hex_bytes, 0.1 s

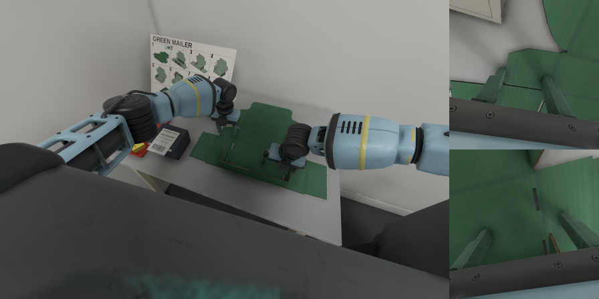R 212 547 310, 7 98 18, 94 0 -34, 110. L 10 548 486, 7 100 -3, 94 -7 -34, 58. Base. Head 16 55. Camera 563, 0 82 58, 100 0 0

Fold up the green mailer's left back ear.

8008008007F97F87FE00A7FC8107CC8008008007DB800800800800800
